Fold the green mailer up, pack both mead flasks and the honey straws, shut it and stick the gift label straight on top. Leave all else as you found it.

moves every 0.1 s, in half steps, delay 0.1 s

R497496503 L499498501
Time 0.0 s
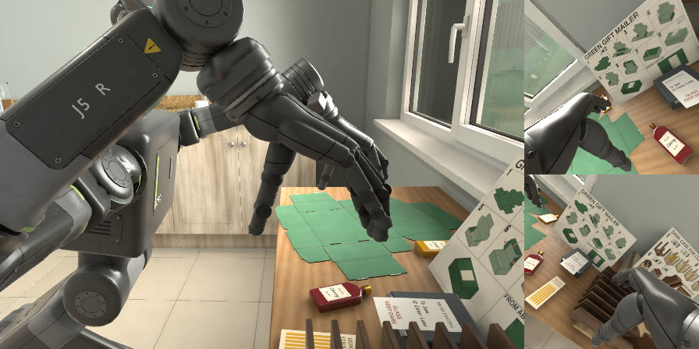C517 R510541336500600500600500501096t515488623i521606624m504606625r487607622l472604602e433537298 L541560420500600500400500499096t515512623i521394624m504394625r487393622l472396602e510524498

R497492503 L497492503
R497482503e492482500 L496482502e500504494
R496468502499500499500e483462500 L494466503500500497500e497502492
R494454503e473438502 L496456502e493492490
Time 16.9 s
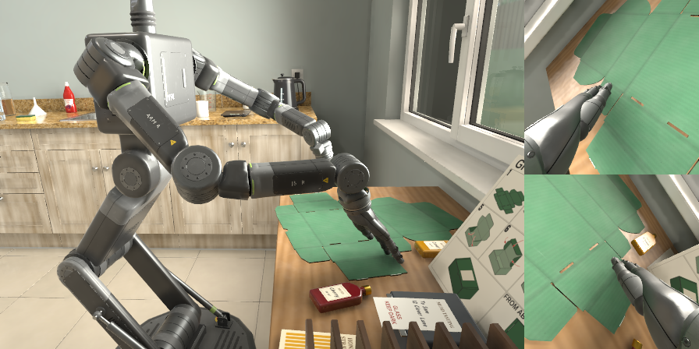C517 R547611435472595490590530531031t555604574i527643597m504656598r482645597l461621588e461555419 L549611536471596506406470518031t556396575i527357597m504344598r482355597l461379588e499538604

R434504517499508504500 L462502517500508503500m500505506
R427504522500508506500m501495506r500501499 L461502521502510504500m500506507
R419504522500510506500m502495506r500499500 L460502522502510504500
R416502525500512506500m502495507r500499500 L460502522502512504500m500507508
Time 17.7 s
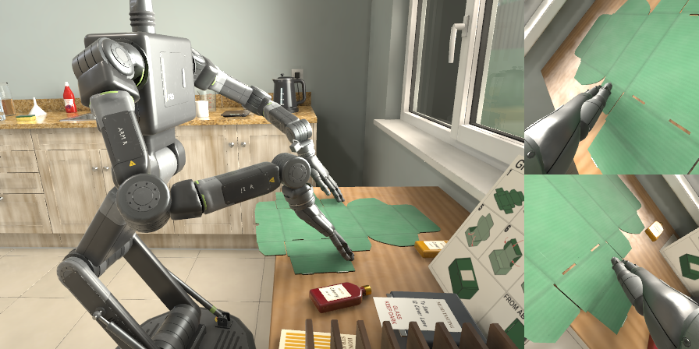C517 R520611443471596494594529518031t555604574i527643597m504656599r482645597l461621588e439564411 L536611543473596509409471531030t556396575i527357597m504346601r482355597l461379588e492536614

R443504523500512506500 L482504516502510504500m500507507
R455504518500510506500m501492509 L488504513502510504500
R469504512 Lm500507507
Rm501492508
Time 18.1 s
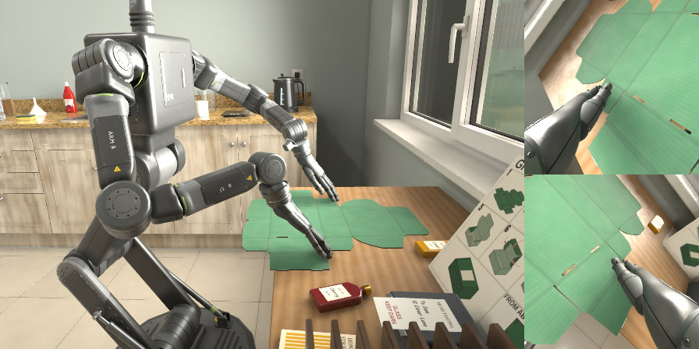C517 R509611448471596496595529511030t555604574i527643597m505654601r482645597l461621588e430567411 L534611546474596511412472538030t556396575i527357597m504347602r482355597l461379588e490534617

Lm501507507l500501500
Rm501492508
hold
R497500500 L497500503m501507508l499496495
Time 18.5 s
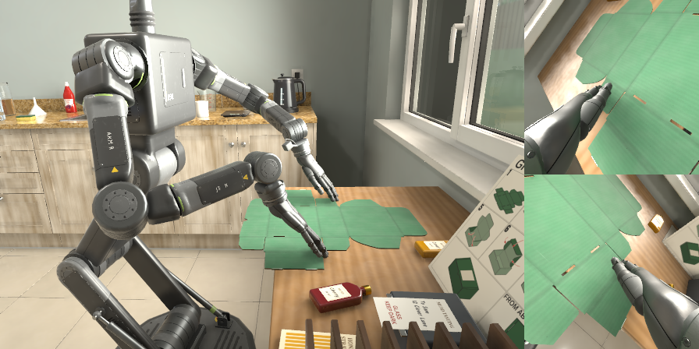C517 R507611448471596497595529510030t555604574i527643597m505653602r482645597l461621588e429567411 L534611546474596512412472539030t556396575i527357597m504347602r482355597l461381590e490534618

R501486499 L503488503
R493470502 L509484508500504503500m501506507
R468450511l500499500 L515492519493514496500
R443448526500496500500m500503497 L518502531487520490500m501500500
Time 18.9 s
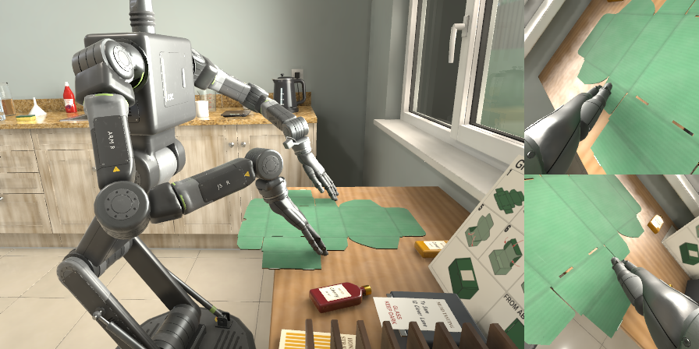C517 R507608448470595497595530510026t555604574i527643597m505647608r482645597l461621588e430566410 L534609547473596512413471540027t556396575i527357597m505352608r482355597l461380589e490533618

R429468546500492497500m499506494 L519508535485524486500m500495495e477478533
R429492560501488496500m499506493l499504495 L521510533484524485500m499494493
R433504568503486494500m499504496 L522512532483524483500m499495494
R437506570503486494500 L522514532484522485500
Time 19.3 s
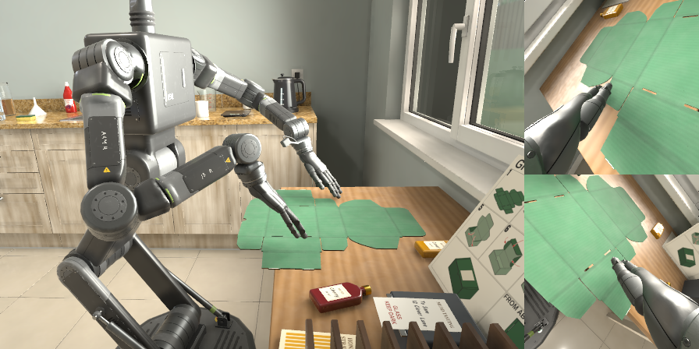C517 R494601457472596495595528515029t555604574i527643597m505651604r482645597l461618591e424567409 L539611553484598506419483556029t556396575i527357597m505349605r482355597l461379588e486529624

R437506570503488494500 L525514532484524485500
R438506568503488494500 L525516529484524485500
R441506562501488496500 L528514526487522485500
R444506560501488496500 L528512523487520485500
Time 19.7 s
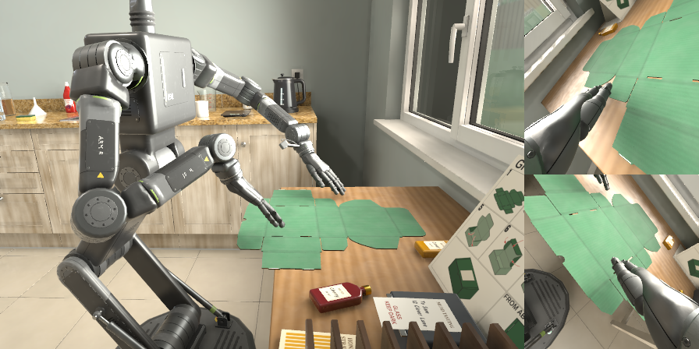C517 R481603471477597494594524524030t555604574i527643597m504654602r482645597l461620588e416570413 L544614560495600496429499570030t556396575i527357597m504347602r482355597l461379588e483527627

R445508561503488494500 L529512522487520485500
R446508559501488493500e474512522 L527514520485520486500
R448524550501492496500 L527514520485522486500
R447548538501494499500 L532514522487524485500
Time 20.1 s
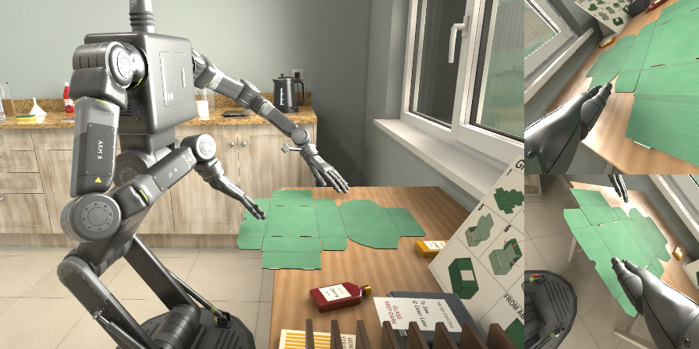C517 R469604483482598493593520532030t555604574i527643597m504653602r482645597l461621588e410573418 L550617564504599487440513579030t556396575i527357597m504347602r482355597l461379588e481532627

R461558521501496499500 L533520517487524485500
R482548508 L532530516487522485500
R499534499 L521526509490514490500
R503526497m501500500 L510512501496506496500
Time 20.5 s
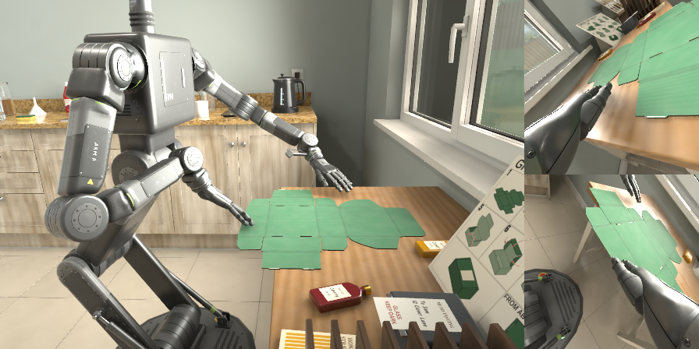C517 R461615489484598493592518535030t555604574i527643597m503654601r482645597l461621588e402573419 L557622569512596475456528586030t556396575i527357597m504347602r482355597l461379588e480546618

R503522497 L509502476498500496500
R503518497 L513502446500498494500
R501512499m501499501 L516504422498498493500
L519504416498498493500
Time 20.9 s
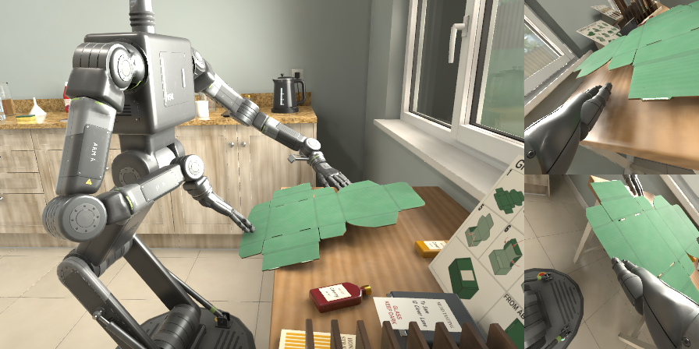C517 R462619489484598493592517535030t555604574i527643597m504655600r482645597l461621588e402573419 L559624564514595473458530585030t556396575i527357597m504347602r482355597l461379588e481547616

L519504416498498493500
Rm501498502 L519504416497498492500l500501500
R500500497m501497503 L520504417497498492500e521516457
L519502419497498492500
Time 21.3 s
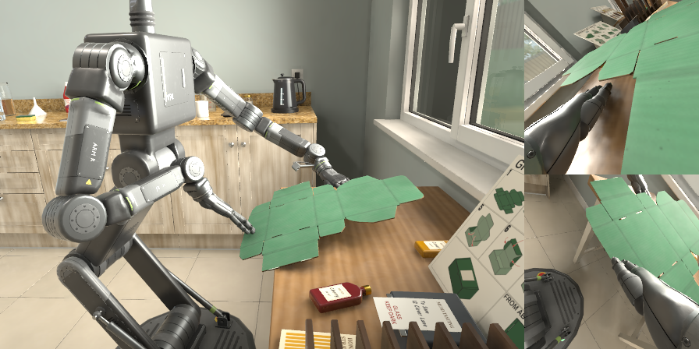C517 R462620489484598494592517535030t555604574i527643597m504654601r482645597l461621588e402573419 L564625547519594472458534584030t556396575i527357597m504347602r482355597l461379588e484552608

L515500443l499496495
L506500473
Rm499498502
hold
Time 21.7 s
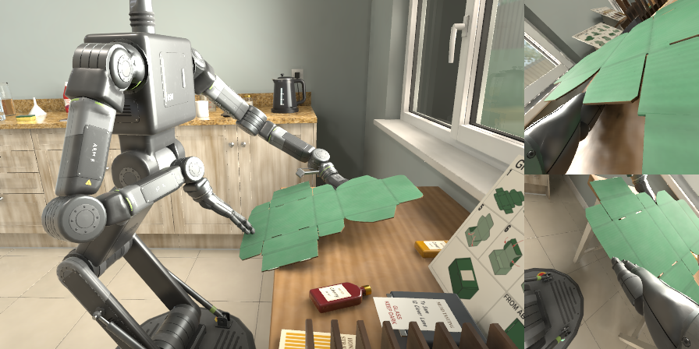C517 R462620488484598494592517535029t555604574i527643597m506653602r482645597l460621588e402573419 L567625536523593471459536584030t556396575i527357597m504347602r482355597l461380589e488554601

Rm499498503
Rm499499502l500499500
Rm499498502
Rm499499501 L500500497
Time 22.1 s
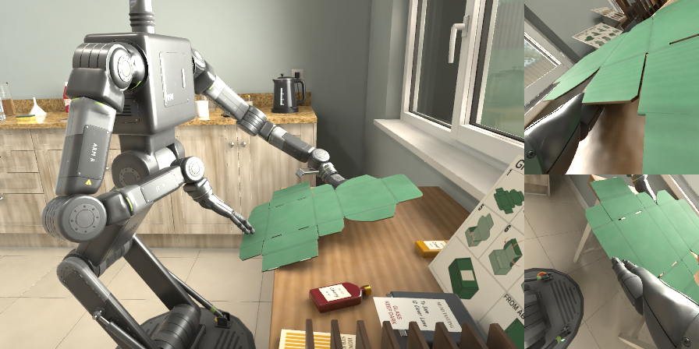C517 R462620489484598494592517535029t555604574i527643597m505653603r482645597l461621588e402573419 L567625536523593471459537584030t556396575i527357597m504347602r482355597l461380588e487554601

R501502499l499504495
Rm499500500 L501500499
hold
hold
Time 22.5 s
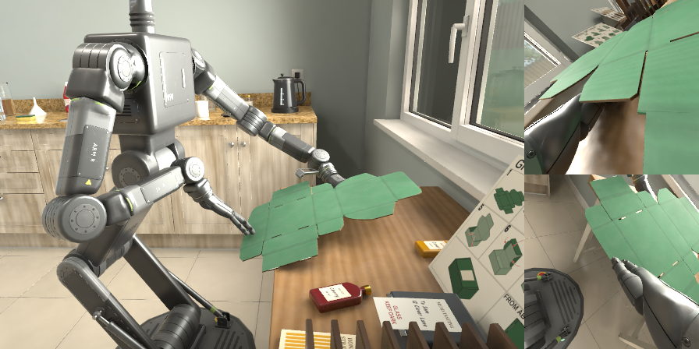C517 R462620488484598494592517535029t555604574i527643597m505652603r482645597l461620589e402573419 L567625536523593471459536584030t556396575i527357597m504347602r482355597l461379588e487554601

R509470503504500490500m499500500 L500500497499498499500
R522444512508502477500 L500500497498498496500
R546454530511504471500m500501499 L500500497498498496500
R571482548511504471500e527522539 L503496497498498496500
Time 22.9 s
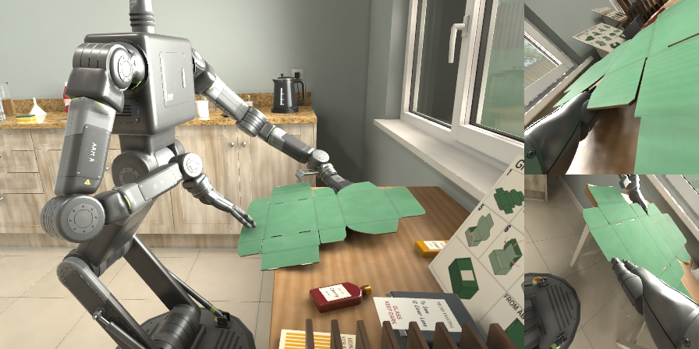C517 R466613490494600497593507535029t555604574i527643597m504652603r482645597l461620588e401573420 L567626535525592470459538583030t556396575i527357597m504347602r482355597l461379588e486555601

R586496557508504471500e538526550 L503498497498498496500
R589500557508504471500 L503500497498498496500
R591508556509504473500 L501500496498498496500
R588518547509504476500 L500498494498498496500
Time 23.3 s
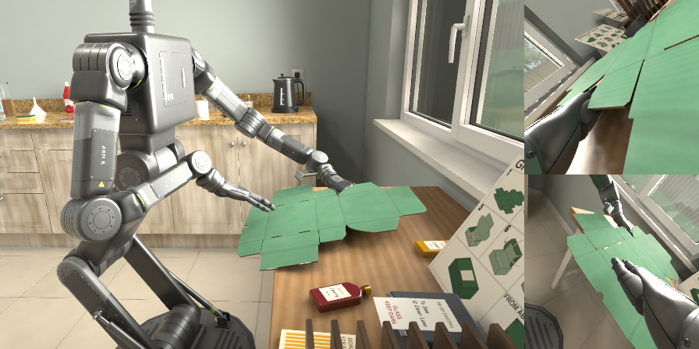C517 R481612501511599503594489532029t555604574i527643597m504653602r482645597l460621588e407577428 L568625535527591470459540582030t556396575i527357597m504347602r482355597l460379588e486556601

R570536528507502484500 L500496494498498496500
R548552507 L501498496498498496500
R525554496 L501500496498498496500
R508548497 L501498496498498496500m500499500
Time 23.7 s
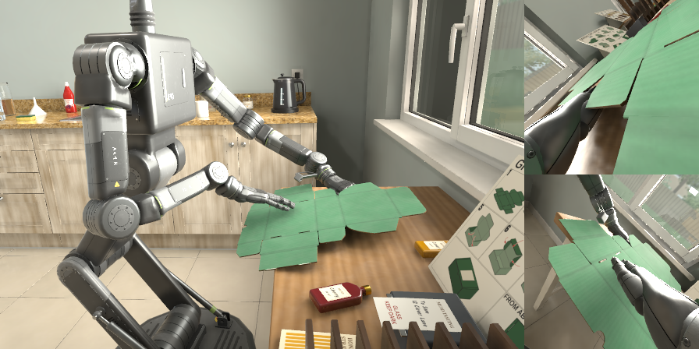C517 R497621508522597507592477530030t555604574i527643597m504653602r482645597l460621588e413580436 L568625534531590469459542581030t556396575i527357597m504347602r482355597l460379588e484558600

R500544497 L501496496498498496500t499499500
R497544497e502502504 L497494494497498497500i500500499
R497536497i500499501r501497504 L486476489489504506500m500500499
R496528496r501496506 L474456484483512515500t500500499m500501500
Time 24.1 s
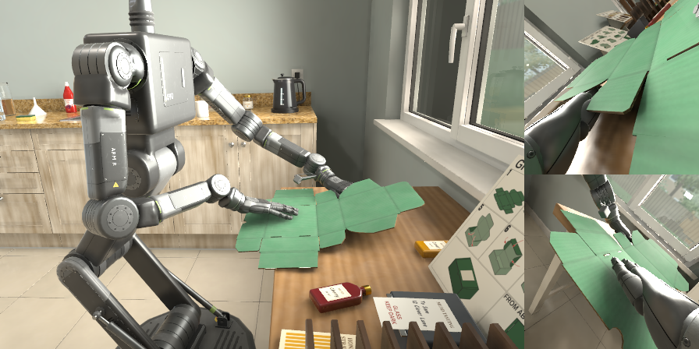C517 R498626508526596508591472530033t555604574i526646594m504658596r482647593l460622587e412580437 L568625534533589468459544580030t555396575i527357597m504346602r482355597l460379588e483559600

Ri501496505m501495507l500501498 L468450478485516524500t501500500i500499500l500501500
Rm501492510 L464456477491518530500i500499500
Ri501495506m502493508r502494508 L463458478497520533500
Ri501494507m502492509r502493508l500501498 L463458487501522531500i500500499l499496495e533454517
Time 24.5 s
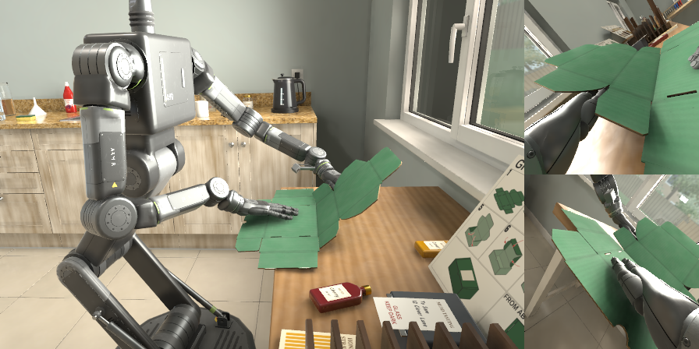C517 R498627508528596508591470530034t555604574i527647593m504658596r482648594l460623586e411581437 L560616529513589456460546579030t554396575i527356596m504347602r482355597l461382591e486553605

Rm501491510l500501497 L460462498505526530500t502500499
Ri500493508m501492509r501493507l499501497 L456468505508528527500t502500499
Rm501492509r501493507l499501496 L451484511509528522500i500499498
Ri500493508m501492510r501493508 L448494511509528520500t503501499i500498497
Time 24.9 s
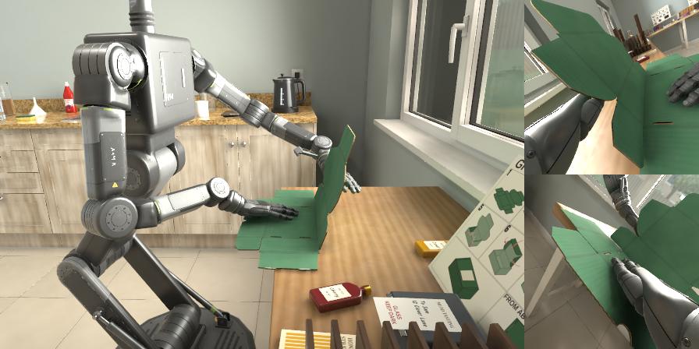C517 R498627508528595509591470530032t555604574i527646594m504657597r482647595l460622586e411580437 L550609529487590459467536588028t554396574i526358599m504347602r482355597l460380589e491545607

Ri500492508m501491510r501494507l500501496 L448506511509526517500
Ri500492509m501491511l500500501 L449516510509524514500i500498497
Ri500492509m501489513r501493508l500501500 L456522508507520510500
Rm501489513r501493509l500500501 L462524505509516505500t503502501e506498497
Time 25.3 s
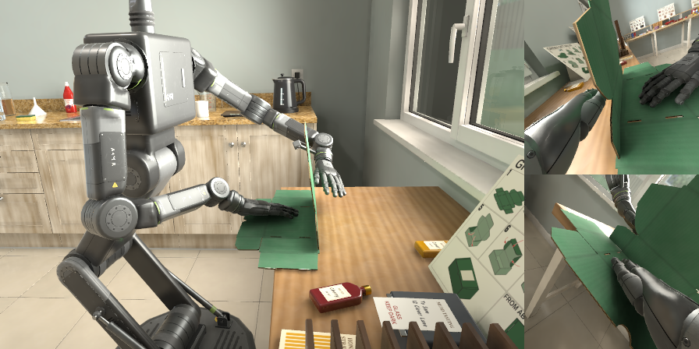C517 R498627508528595509591470530032t555604574i527645595m504656598r482646595l460624583e411580437 L539610531470590467479527594027t554395573i526359600m504347602r482355597l460380588e492545607

Ri500491509m501488513r502492509l500499501 L468522505509512503500t504502502
Rm501489512r502493508l500499502 L470518505507510501500
Rr502491509 L469514506507508501500
Ri500492508r501493507 L466506509506504500500t503502502
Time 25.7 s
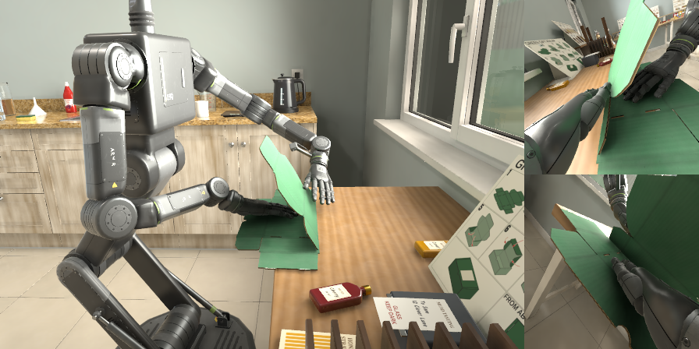C517 R499626508529595509591469529030t555604574i527643597m504655600r482645597l460623584e411580437 L533614533466590474486522596027t555395573i526359601m504347602r482355597l460379588e492544607

L465500511506502497500
Ri500492509 L464500512507504496500
L464506512507504496500
Ri500492508m501489510 L465512514507504496500t505503502i503498497
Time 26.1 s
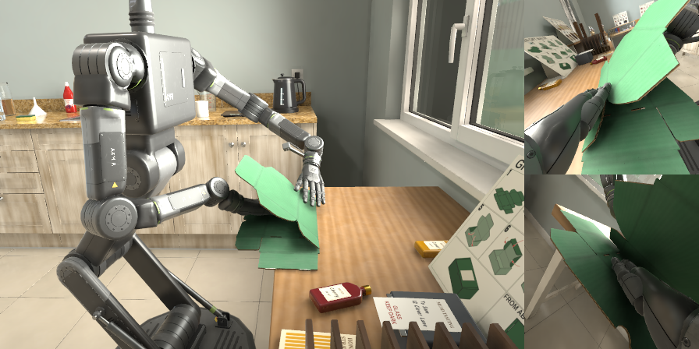C517 R499626509529595509591469530030t555604574i527643597m504655600r482645597l460623585e411580437 L526614535466592478488518598028t554395574i524358599m504347602r482355597l460379588e489542612

L472512509504506496500i504499498
Ri500493507m501489510 Li506500500
Rm500488511 Li507500500m500501502
L489510503t507505503i508501500
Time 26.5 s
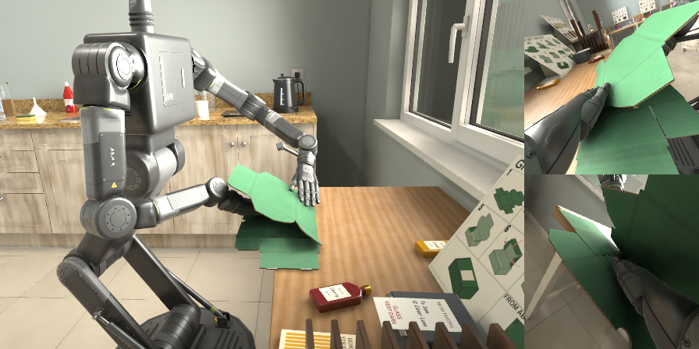C517 R498626509530595510590469530029t555604574i527642598m505654601r483644598l460623585e410580437 L523615536468592480487517598029t553394573i520355595m504347601r482355597l460379588e487541615

Ri499494507 Li509501500m500501501
L506510497501506499500t508506504i510502500
Ri499494506r500494506 L534508485497504503500t506505504i509501500m501501501
Ri499494506r500495505 L557500477492502503500t505505504i509501499m501500500e531514452
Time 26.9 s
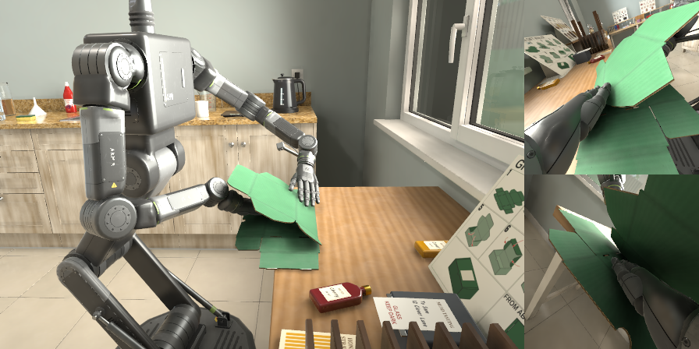C517 R498626509530595510590469530029t555604574i527643598m505653601r483644598l460623585e410580437 L523615536467592479487517598030t555396573i524354594m504347602r482355597l460379588e487542615

Rm500488512 L570488475489496500500t503504504i504502500e530508457
L570476478489488495500i498501502
Ri499494506m500488512 L563468483488482492500t500501501i495501502
Rm500486514 L561472488491478489500t499500501i495500502
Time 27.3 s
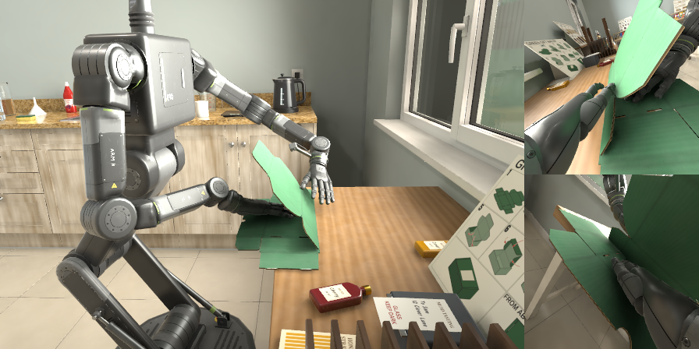C517 R498626509529595510590469530029t555604574i527643598m505654601r482644598l460623585e411581437 L535613532467590471483525595034t562401577i532357595m505347602r482355597l460379588e492544607

Ri499495505 L561482488491474486500t499499500
Rm500487513 L559494487491470480500t498498500l500501500
L555508489492470476500t499498498
Rm500486513 L546510510495474479500t498498498
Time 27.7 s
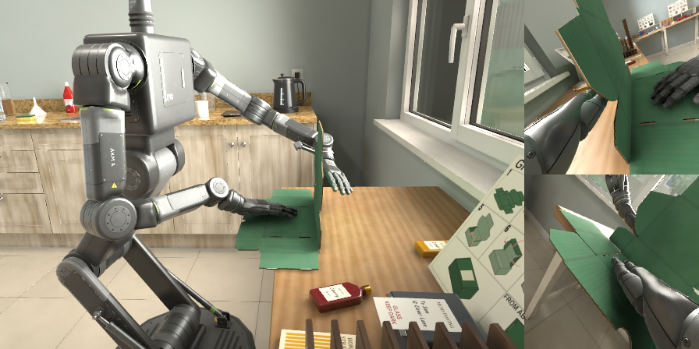C517 R498626509530595510590469530030t555604574i527643597m504654601r482644598l460623585e411581437 L549609529486590459468535588033t560400577i527357597m505347602r482355597l461380589e490546607

Rr501496505 L532500547498482484500t496497497l499496495e478496529
Rm500486514 L519488582504488490500e477476547
L507480600507494496500t498498499e476466557
Ri499496505r500496504 L500480605511494497500
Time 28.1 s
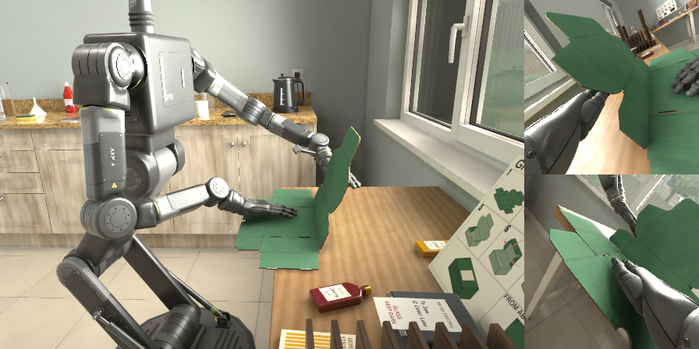C517 R498626509529595510590469530030t555604574i527643597m504654601r482645598l460623585e411580437 L555608541500591459461538584030t556397574i527357597m505347602r482355597l460380589e485543615

L499482606517490494500
Rr500497504 L499484606521482492500t499500500
Ri499496504m500486513r501496504 L499486603522478488500
L498490581519482488500
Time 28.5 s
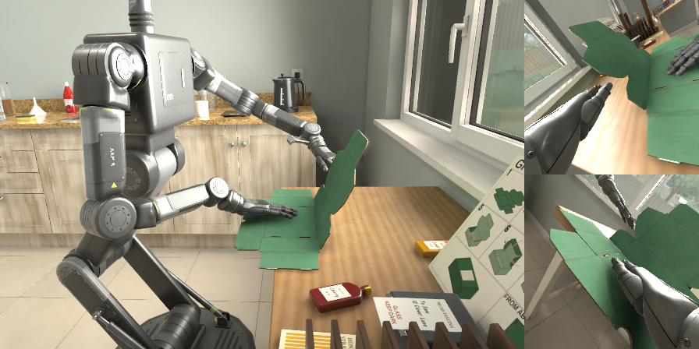C517 R498626509530595510590469530030t555604574i527643597m504654601r482645597l460623585e410581437 L554605561506595469456531584029t556396574i527357597m505347602r482355597l460380588e479536625

Rr501496504 L500496538511490494500
Rm500485514r501496504
R496526493
hold
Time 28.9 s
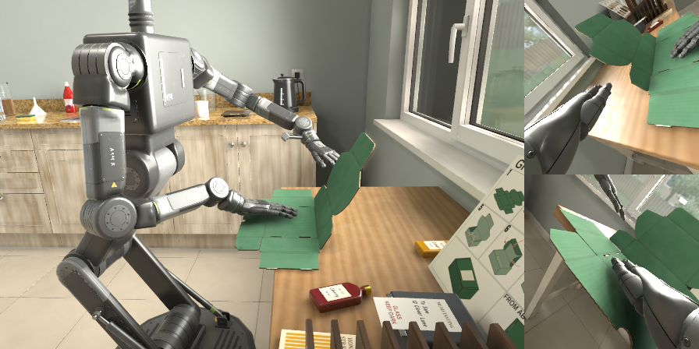C517 R498626509529595510590469530030t555604574i526643597m504654601r482645597l460623585e411581437 L554604572513597478450526583029t555396574i527357597m505347602r482355597l460380588e475531631

Ri500496504m500485515
hold
Rm500484515 L504500498
Rm500484515 Ll500498497
Rm500485515r501496505
Ri500496505m500484515
